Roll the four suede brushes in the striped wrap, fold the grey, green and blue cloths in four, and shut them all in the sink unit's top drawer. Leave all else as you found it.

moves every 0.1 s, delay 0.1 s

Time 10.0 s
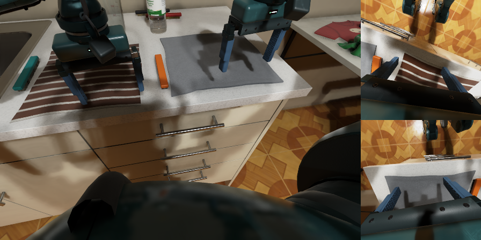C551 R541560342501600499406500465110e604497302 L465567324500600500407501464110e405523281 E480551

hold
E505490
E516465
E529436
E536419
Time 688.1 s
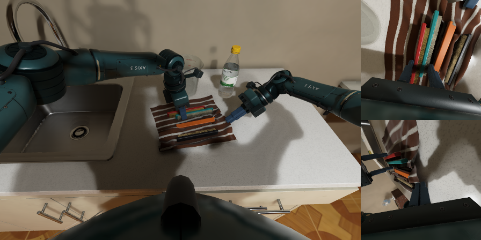C548 R545621358427564477561577519002e602560301 L504618366517598505527500404036e441543316 E500548

hold
hold
hold
hold
L500500500
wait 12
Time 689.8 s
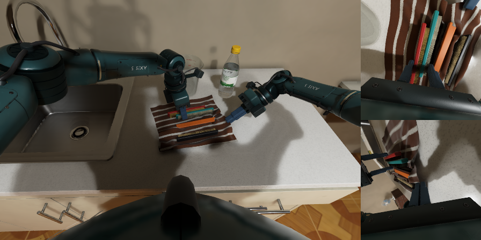C548 R545621358427564477561577519002e602560301 L504618366517598505527500404036e441543316 E500548

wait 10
L498501500
L495502499
L493502498
L493502498
L495503499
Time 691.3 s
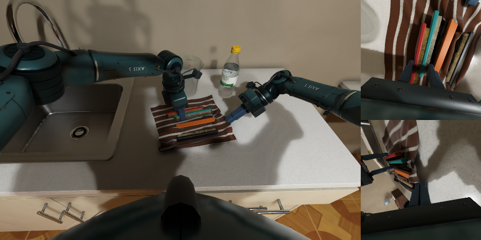C548 R545621358427564477561577519002e602560301 L502619365517598505527500404036e439543316 E500548

L497505500
L499506500
L500506500
L500504500
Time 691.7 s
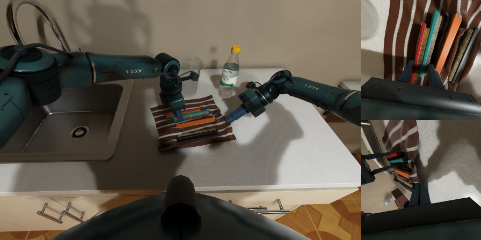C548 R545621358427564477561577519002e602560301 L501621365517598505527500404036e438545315 E500548

hold
hold
hold
hold
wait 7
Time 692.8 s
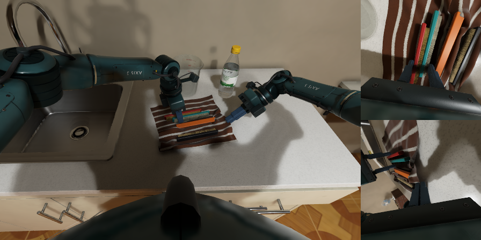C548 R545621358427564477561577519002e602560301 L501622365517598505527500404036e438545315 E500548

hold
hold
hold
hold
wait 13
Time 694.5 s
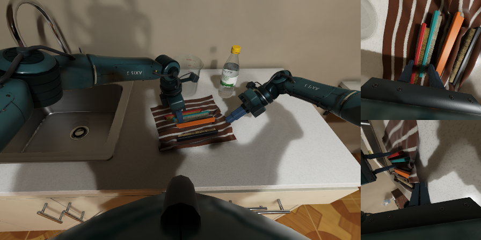C548 R545621358427564477561577519002e602560301 L501622365517598505527500404036e438545315 E500548

hold
hold
hold
hold
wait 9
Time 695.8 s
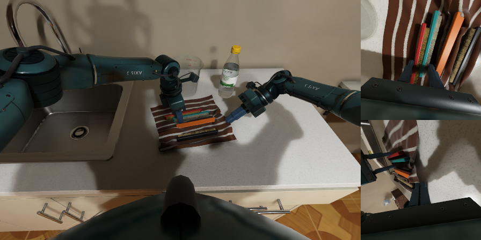C548 R545621358427564477561577519002e602560301 L501622365517598505527500404036e438545315 E500548

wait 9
L500500501
hold
hold
hold
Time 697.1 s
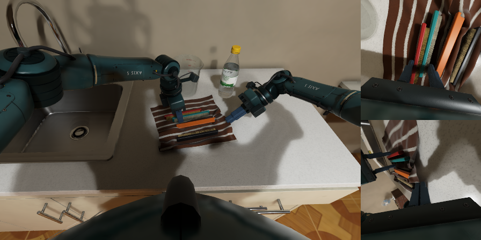C548 R545621358427564477561577519002e602560301 L501622366517598505527500404036e438545315 E500548

hold
hold
hold
hold
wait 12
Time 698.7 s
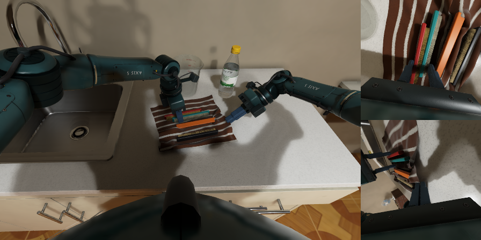C548 R545621358427564477561577519002e602560301 L501622366517598505527500404036e438545315 E500548

hold
hold
hold
hold
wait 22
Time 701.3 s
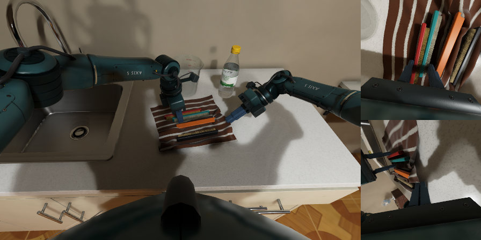C548 R545621358427564477561577519002e602560301 L501622366517598505527500404036e438545315 E500548

hold
hold
L500499500500500500510
L500499500500500500506
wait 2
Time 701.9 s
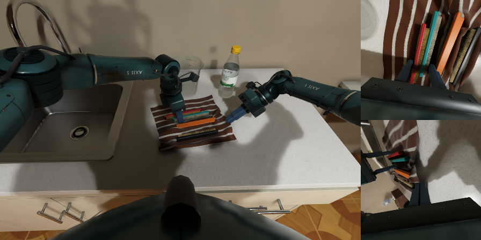C548 R545621358427564477561577519002e602560301 L501622366517598505527500404042e438545316 E500548

hold
L500496501
L500491501
L500487500
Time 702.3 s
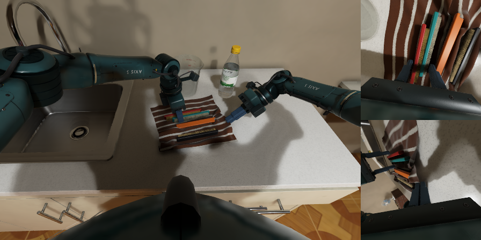C548 R545621358427564477561577519002e602560301 L501620366517598505527500404042e438544316 E500548

L500486499
L501490498
L502496496499500500496
L505500491498501500500
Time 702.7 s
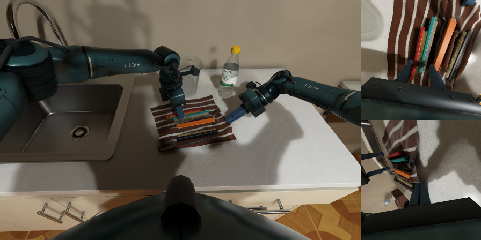C548 R545621358427564477561577519002e602560301 L501616364517598504527499404039e437541316 E500548

L508500487497501499496
L511500484497501499496
L510501484497501499500
L509500486497500499496
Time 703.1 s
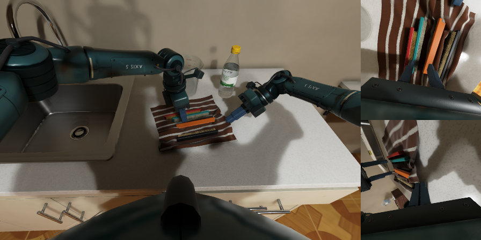C548 R545621358427564477561577519002e602560301 L505616359518598500526495403034e438542316 E500548

L507500490498500500500
L505500494499501500495
hold
hold
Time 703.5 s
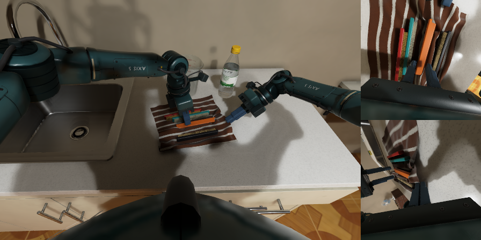C548 R545621358427564477561577519002e602560301 L507616356518598498525493403025e438542316 E500548

hold
L502501501
L505503501500501500500
L507504501500502500500
L507504502500502500500
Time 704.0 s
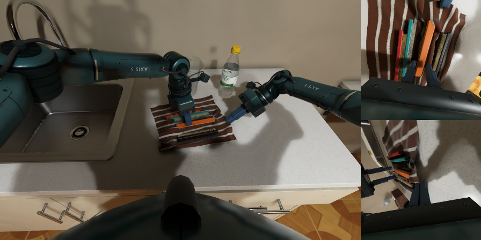C548 R545621358427564477561577519002e602560301 L509617356518598498524493403025e440543316 E500548

L505504502
L504505501500501500500
L502505501
L502505500
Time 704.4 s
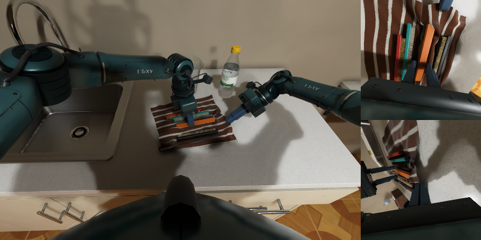C548 R545621358427564477561577519002e602560301 L511619357518598497522493403025e443544316 E500548

L501505500
L501504500
L501503500
L501503500
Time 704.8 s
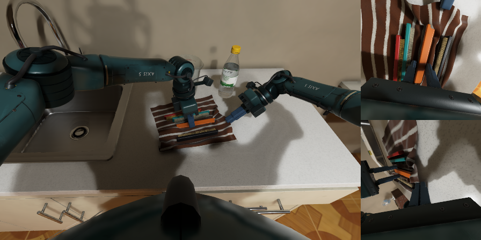C548 R545621358427564477561577519002e602560301 L512621357518598497522493403025e444545316 E500548

L500502500
hold
hold
L500500500
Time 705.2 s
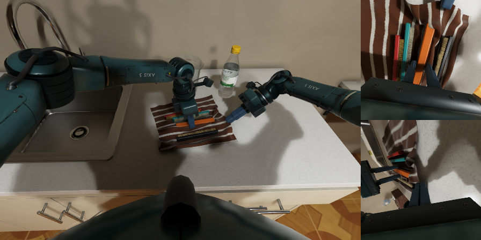C548 R545621358427564477561577519002e602560301 L512621357518598497522493403025e444546316 E500548

L500500500500500500495
hold
L500500500500500500495
hold
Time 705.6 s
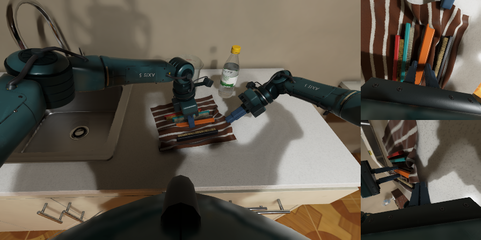C548 R545621358427564477561577519002e602560301 L512621357518598497522493403019e444546316 E500548

L500500500500500500495
hold
L500500500500500500495
hold
L500500500500500500504
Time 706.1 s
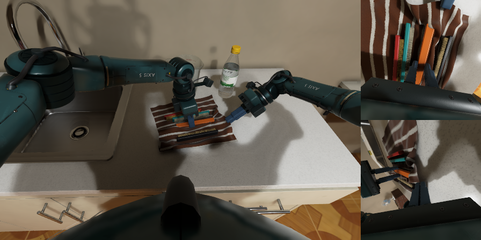C548 R545621358427564477561577519002e602560301 L512621357518598497522493403019e444546316 E500548

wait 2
L499500500
L497499499
L496498499
L496498500
L496498499
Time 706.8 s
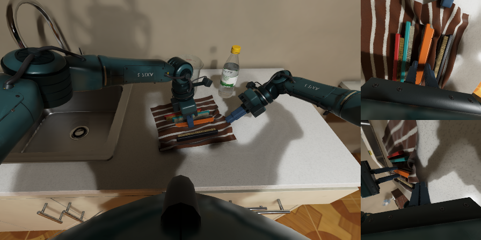C548 R545621358427564477561577519002e602560301 L510621356519598497522493403019e442545316 E500548

L495498499
L493498499
L492499499
L493499499
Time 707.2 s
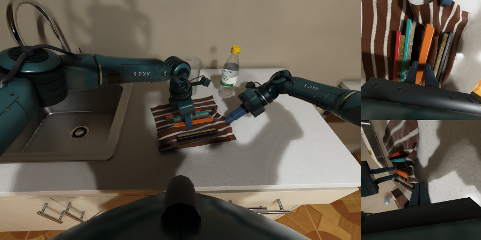C548 R545621358427564477561577519002e602560301 L508620356518598497522493403019e440544316 E500548

L494498499
L494498500
L495499500
L496499500
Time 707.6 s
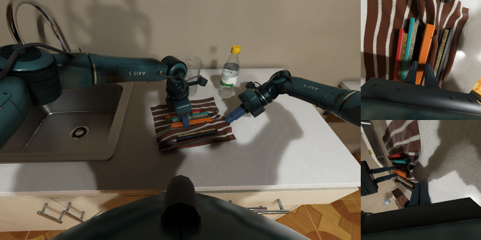C548 R544621358426564477561577519002e602560301 L506619355519598498522493403019e438544316 E500548

hold
hold
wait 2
L499499500
L500498500
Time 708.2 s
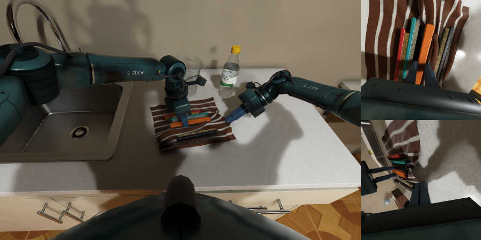C548 R545621358427564477561577519002e602560301 L506619355519598498522493403019e437544315 E500548

L501496500
L501495500
L502495500
L502495500
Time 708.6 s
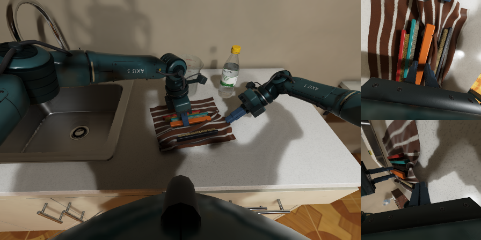C548 R545621358427564477561577519002e602560301 L507617355518598497522493403019e438543316 E500548

L502495501
L502495501
L502494500
L502494500
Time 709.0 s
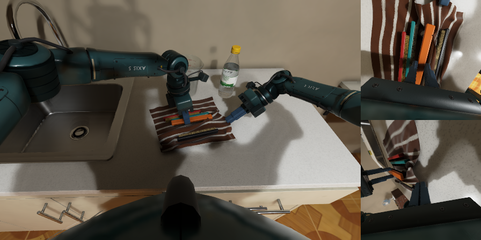C548 R545621358427564477561577519002e602560301 L507615356518598497522493403019e438542316 E500548

L503494500
L502494501
L502495501
L502495500
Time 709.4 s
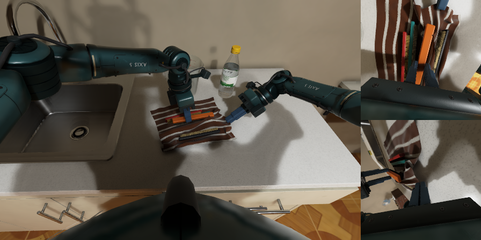C548 R545621358427564477561577519002e602560301 L509613356518598497522493403019e439541316 E500548

L502496500
L501496500
hold
L500499500
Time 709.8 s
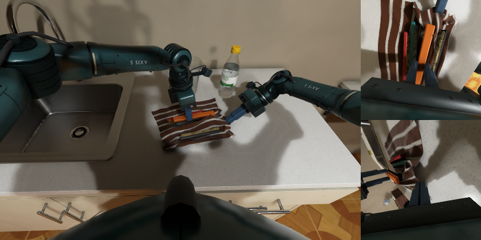C548 R545621358427564477561577519002e602560301 L509611356518598497522493403019e440540316 E500548

hold
hold
hold
hold
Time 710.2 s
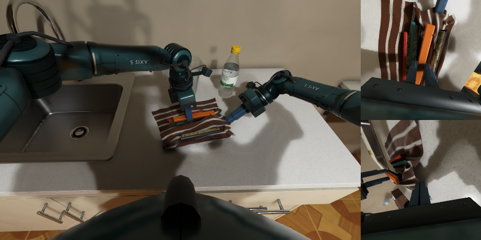C548 R545621358427564477561577519002e602560301 L509611356518598497522493403019e440540316 E500548

L499502500500500500492
L498505500
L498507500
L497508499e498500500
L497508499
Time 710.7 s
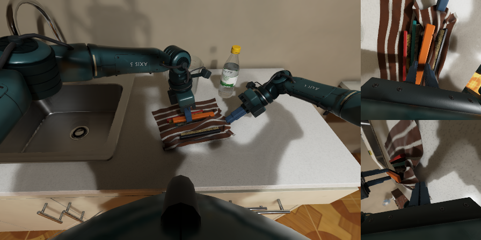C548 R545621358427564477561577519002e602560301 L508614356518598497522493403018e439540316 E500548

L497507499
L496506499
L496505499
L496504499
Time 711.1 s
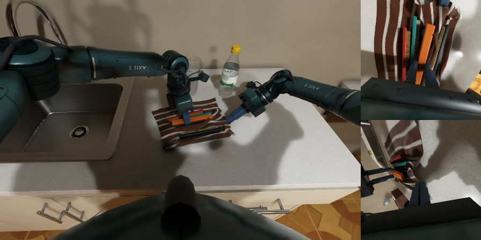C548 R545621358427564477561577519002e602560301 L507616356518598498522493403018e438541316 E500548

L495504499
L494504499
L494505499
L495503500
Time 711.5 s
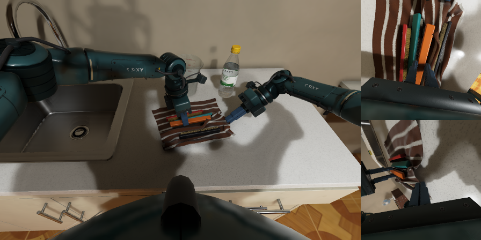C548 R545621358427564477561577519002e602560301 L506618355519598498522493403018e437542315 E500548

L496501499
hold
L498500500
L498500501
